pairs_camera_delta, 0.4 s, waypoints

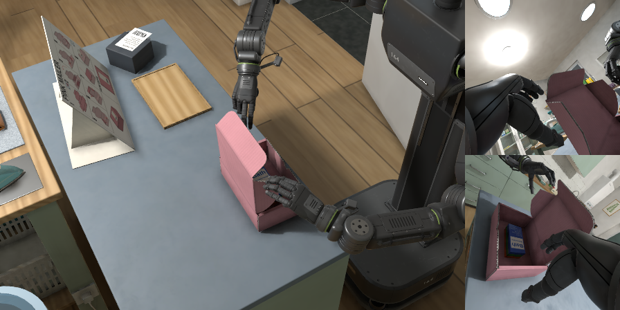R 50 -107 1534, 3 78 62, -19 62 -76, 73, tips 12 -3 104, 20 81 105, 5 82 105, -8 34 56, -18 33 49. L 111 89 1304, -70 -6 71, 47 71 53, 73, tips 13 3 105, 18 -82 105, 4 -82 105, -10 -82 102, -23 -79 90. Base. Camera 2089, -5 -66 -75

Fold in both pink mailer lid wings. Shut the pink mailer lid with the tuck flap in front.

R: position x=-34 y=-31 z=-4 rotation rx=-15.1 ry=-8.7 rz=-7.0 thumb thumb_x=+0 thumb_y=+0 thumb_z=+0 index index_x=+0 index_y=+0 index_z=+0 middle middle_x=+0 middle_y=+0 middle_z=+0 ring ring_x=+0 ring_y=+0 ring_z=+0 little little_x=+0 little_y=+0 little_z=+0 | L: position x=-10 y=-16 z=-2 rotation rx=+3.0 ry=+1.7 rz=+0.0 thumb thumb_x=+0 thumb_y=+0 thumb_z=+0 index index_x=+0 index_y=-1 index_z=+0 middle middle_x=+0 middle_y=+0 middle_z=+0 ring ring_x=+0 ring_y=+0 ring_z=+0 little little_x=-1 little_y=-3 little_z=-2 | base forward=+0 left=+0 turn_left=+0.0
